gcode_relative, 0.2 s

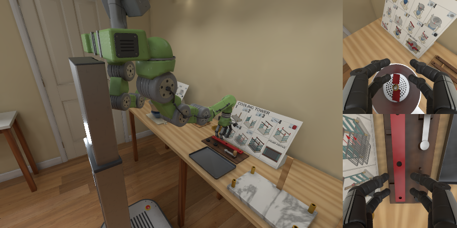R 641 -100 69, 0 -1 -100, -100 -4 0, 42, tips 19 -29 146, 18 29 146, -18 29 147, -18 -29 147. L 508 535 264, 47 45 -76, 69 -72 0, 39, tips 18 27 147, 18 -27 147, -18 -27 146, -18 27 147. Base. Camera -195 -711 668, 51 76 -41, 83 -55 1

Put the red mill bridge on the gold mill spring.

T1 G91 G1 X-0.7 Y0.1 Z-3.1 A0.1 B0.4 C-0.1 S41.5
T2 G91 G1 X0.0 Y0.0 Z0.0 A0.0 B0.0 C0.0 S38.7
